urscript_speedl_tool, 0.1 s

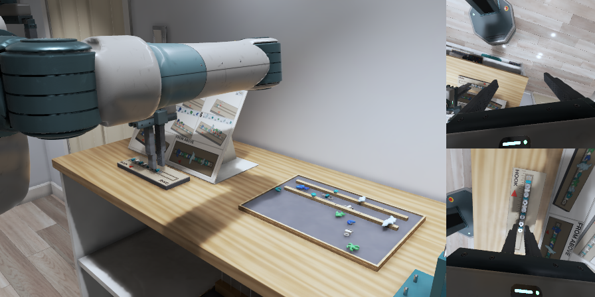R -191 413 1019, 0 100 0, 69 0 72, 19. L -557 154 1054, 0 100 0, -94 0 34, 128. Base. Camera 456, 0 34 94, 100 1 0

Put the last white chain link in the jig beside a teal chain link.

speedl(in_tool([-0.156, -0.024, -0.057, 0.00, -0.04, -0.44]), a=5) # right
rq_move(218) # right
speedl(in_tool([0.000, 0.000, 0.000, 0.00, 0.00, 0.00]), a=5) # left
rq_move(0) # left
set_base([0.000, 0.000, 0.00])
